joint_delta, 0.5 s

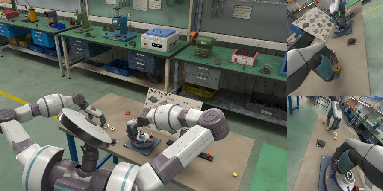R joints -22 138 56 122 88 -35 31, 650 -27 67, -2 0 -100, 63 78 -1, 6, tips 21 44 153, 34 70 154, 9 70 154. L joints 135 65 -102 102 117 -56 -40, 722 274 44, 0 0 -100, -35 94 0, 31, tips 21 -32 153, 34 -83 154, 9 -84 155. Torso joints 305. Base. Camera -525 -457 1104, 83 25 -50, 29 -96 0

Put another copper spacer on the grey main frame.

R510498505499519493489507t500495500i500504500m500504500 L500500500500500500500499t500499500i500499500m500500500 B500500500
